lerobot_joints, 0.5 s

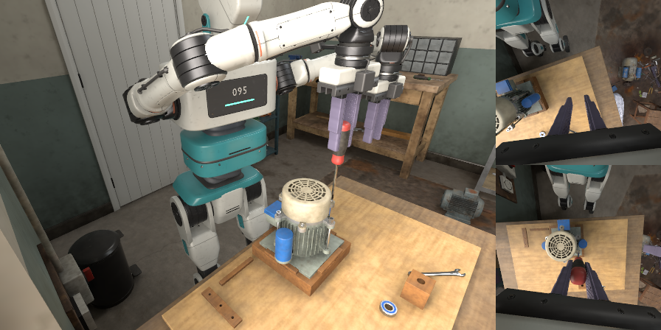R joints 116 -4 -87 59 -68 103 -112, 458 63 335, 0 0 -100, 2 100 0, 29. L joints 120 61 -100 110 110 -101 50, 400 289 270, 0 0 -100, 0 100 0, 30. Torso joints 389. Base. Camera 808 -420 597, -73 49 -49, 57 82 -2
{"right_j1.pos": 115.6, "right_j2.pos": -4.5, "right_j3.pos": -87.2, "right_j4.pos": 59.4, "right_j5.pos": -68.2, "right_j6.pos": 103.2, "right_j7.pos": -111.9, "right_grip.pos": 22, "left_j1.pos": 120.3, "left_j2.pos": 60.7, "left_j3.pos": -99.6, "left_j4.pos": 110.2, "left_j5.pos": 109.7, "left_j6.pos": -100.8, "left_j7.pos": 49.9, "left_grip.pos": 23, "t1.pos": 389.3, "forward.pos": 0.0, "left.pos": 0.0, "turn_left.pos": 0.0}

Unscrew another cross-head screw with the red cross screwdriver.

{"right_j1.pos": 119.4, "right_j2.pos": -4.7, "right_j3.pos": -93.7, "right_j4.pos": 58.8, "right_j5.pos": -61.7, "right_j6.pos": 99.5, "right_j7.pos": -53.7, "right_grip.pos": 0, "left_j1.pos": 120.3, "left_j2.pos": 60.6, "left_j3.pos": -99.6, "left_j4.pos": 110.2, "left_j5.pos": 109.7, "left_j6.pos": -100.8, "left_j7.pos": 49.9, "left_grip.pos": 23, "t1.pos": 389.2, "forward.pos": 0.0, "left.pos": 0.0, "turn_left.pos": 0.0}
